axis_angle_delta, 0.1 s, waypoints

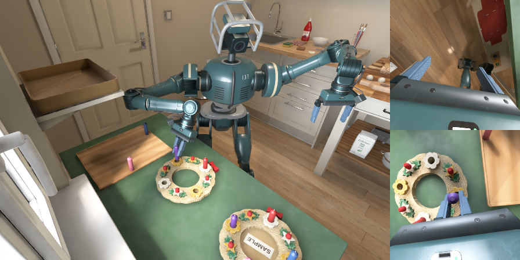R 423 -270 80, 34 -33 -88, -68 -73 1, 19. L 408 349 237, 0 0 -100, 0 -100 0, 110. Base. Camera 1138 -190 705, -82 0 -58, 0 100 -1

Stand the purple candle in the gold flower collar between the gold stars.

right position: 0.0 -0.2 -0.4; rotation: -0.87 0.49 -0.05 0.3; gripper: 1.1
left position: 0.0 0.0 0.0
base: 0.0 0.0 0.0
